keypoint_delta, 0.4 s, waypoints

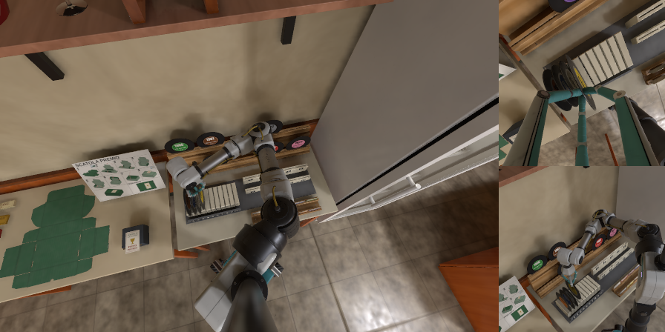R -281 1031 345, 3 100 0, 69 -2 -72, 0, tips 0 -3 199, 6 4 199, -4 3 199. Base. Head -49 64. Camera 1270, 0 90 43, 100 0 0

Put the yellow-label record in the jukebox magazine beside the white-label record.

R497508499482501518519500482t500519492i477484488m522486488 B500500500 E501500
